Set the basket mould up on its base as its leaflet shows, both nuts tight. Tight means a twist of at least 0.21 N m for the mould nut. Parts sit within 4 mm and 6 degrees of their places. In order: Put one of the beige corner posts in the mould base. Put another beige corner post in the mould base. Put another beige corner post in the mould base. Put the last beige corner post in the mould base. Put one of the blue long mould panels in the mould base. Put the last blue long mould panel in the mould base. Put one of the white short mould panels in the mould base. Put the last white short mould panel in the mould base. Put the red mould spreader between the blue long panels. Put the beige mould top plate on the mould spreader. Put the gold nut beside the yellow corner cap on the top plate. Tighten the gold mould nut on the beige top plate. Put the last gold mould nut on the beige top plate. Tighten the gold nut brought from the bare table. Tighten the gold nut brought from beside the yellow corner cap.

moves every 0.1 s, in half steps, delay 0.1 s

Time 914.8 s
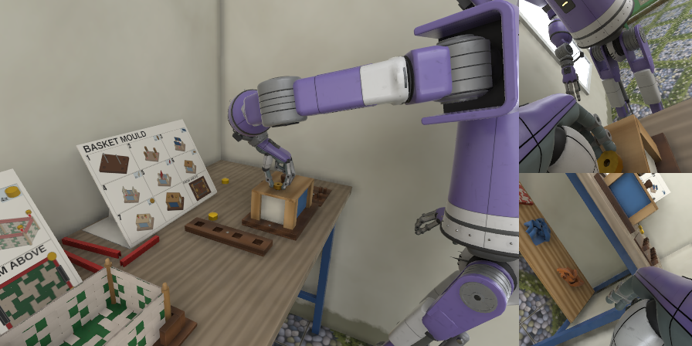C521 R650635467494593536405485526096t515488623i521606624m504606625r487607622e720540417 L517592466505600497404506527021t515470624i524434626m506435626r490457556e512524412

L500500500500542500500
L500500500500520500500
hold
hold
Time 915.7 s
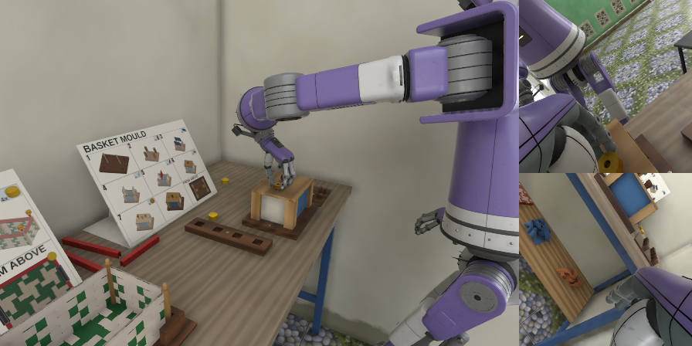C521 R650635467494593536405485526096t515488623i521606624m504606625r487607622e720540417 L517591466504600495418506557025t514473624i524433626m506433626r490457556e514522419

L500484500500462498500t500502500i500497500m500498500
L500488498501430496500t500504500i500496500m500496500r500501503e480494445
L501494496501404494500i500497500r500501505e475496416
L499496496501390494500t501503500r500501505
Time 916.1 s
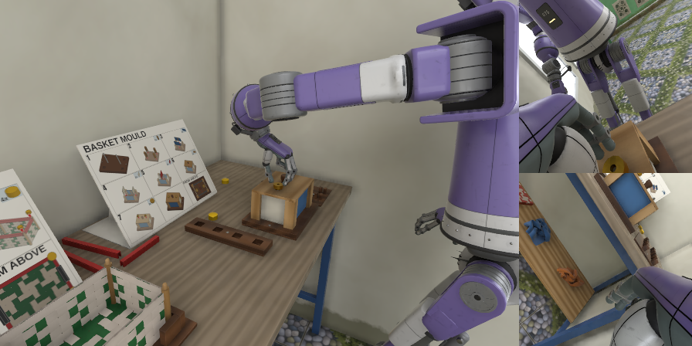C521 R650635467494593536405484526096t515488623i521606624m504606625r487607622e720540417 L517588466507600498402507516032t514476624i524429626m506430626r490458558e511521409

L501500496503388494500r500501506
L501500496503388496500r500501505e489492374
L501498496504386499500r500501504
L502498498502392500500
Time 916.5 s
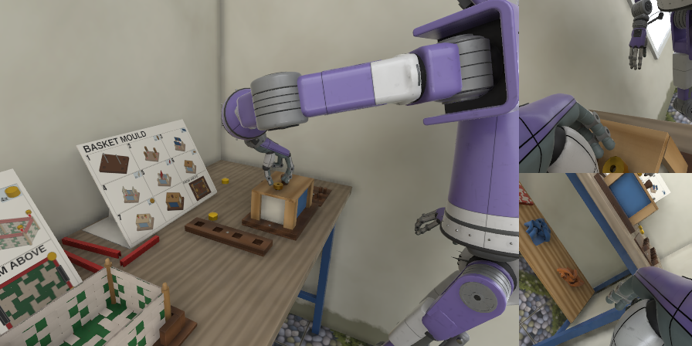C521 R650635467494593536405485526096t515488623i521606624m504606625r487607622e720540417 L517589465507600505419509442033t515477624i524428626m506429626r490459565e509520384

L502500498502396500500e508468412
L502500500502414498500
L502498500504434499500
L504500501502448500500
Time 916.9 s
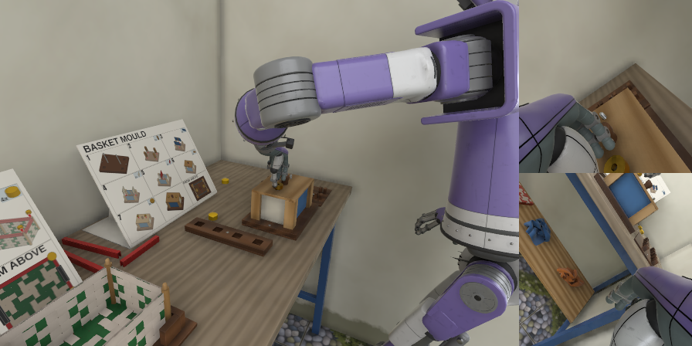C521 R650635467494593536405485526096t515488623i521606624m504606625r487607622e720540417 L517588465503600509468509406034t515477624i524428626m506429626r490460566e510515371

L504500499502450500500e503482486
L504500501500450500500
L502498500500448500500
L500502500500444500500
